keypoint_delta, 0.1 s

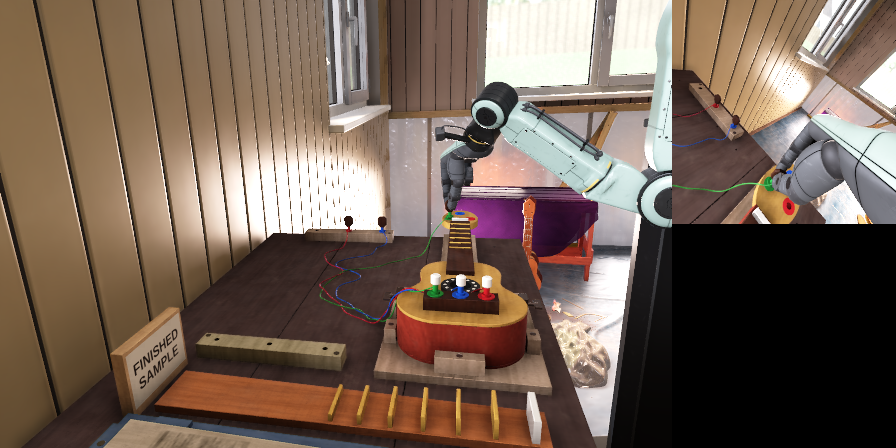R 250 277 1081, -8 99 7, -8 -8 99, 0, tips 20 44 148, 22 64 150, 8 55 76, -13 52 68. Base. Camera 397, -1 28 96, 100 5 0

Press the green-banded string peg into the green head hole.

R499509499501500500501500500t505523491i504476490m500500500r500500500 B500500500
